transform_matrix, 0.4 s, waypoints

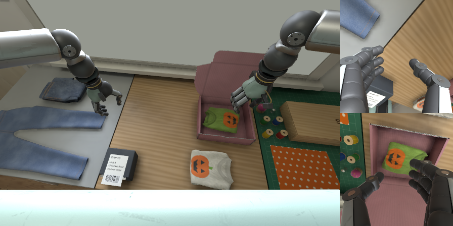R 483 -301 200, 1 0 -100, -10 99 0, 48, tips 0 -33 144, 23 33 146, 0 32 147, -23 32 146. L 521 261 142, 3 -8 -100, 49 -87 9, 50, tips 0 35 145, 23 -33 147, 0 -33 147, -23 -33 147. Base. Head 0 57. Camera 125 0 704, 54 0 -84, 0 -100 0
right matrix: -0.995 -0.103 0.008 0.483 -0.103 0.995 0.002 -0.301 -0.008 0.002 -1.000 0.200; gripper: 0.048; thumb: 0.000 -0.033 0.144; index: 0.023 0.033 0.146; middle: 0.000 0.032 0.147; ring: -0.023 0.032 0.146
left matrix: 0.870 0.493 0.029 0.521 0.493 -0.866 -0.083 0.261 -0.016 0.086 -0.996 0.142; gripper: 0.050; thumb: 0.000 0.035 0.145; index: 0.023 -0.033 0.147; middle: 0.000 -0.033 0.147; ring: -0.023 -0.033 0.147
base: 0.000 0.000 0.000
head: -0.001 0.999

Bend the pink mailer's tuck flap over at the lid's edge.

right matrix: -0.920 -0.391 0.034 0.482 -0.392 0.920 -0.024 -0.297 -0.021 -0.036 -0.999 0.250; gripper: 0.050; thumb: 0.000 -0.035 0.145; middle: 0.000 0.033 0.147; ring: -0.023 0.033 0.147
left matrix: 0.586 0.810 0.023 0.531 0.810 -0.586 -0.031 0.218 -0.012 0.037 -0.999 0.158; ring: -0.023 -0.033 0.146
